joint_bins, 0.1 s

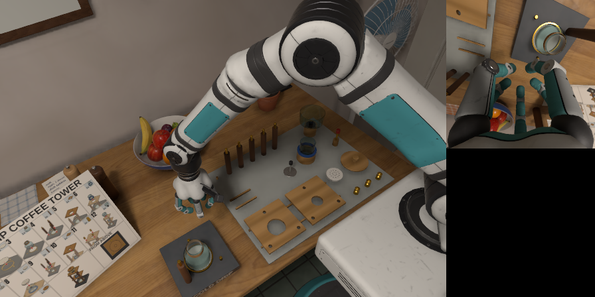R joints -38 42 100 1 39 -17, 491 341 189, 0 0 -100, 58 81 0, 38, tips 0 -27 147, 26 -8 147, 16 22 147, -16 22 147, -26 -8 147. Torso joints 778. Base. Camera -6 464 949, 62 -29 -73, -52 -85 -10

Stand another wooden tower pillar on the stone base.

136 130 126 128 129 120 61 128 128 128 128 128 128 128 128 128 128 128 128 128 128 128 128 128 128 128
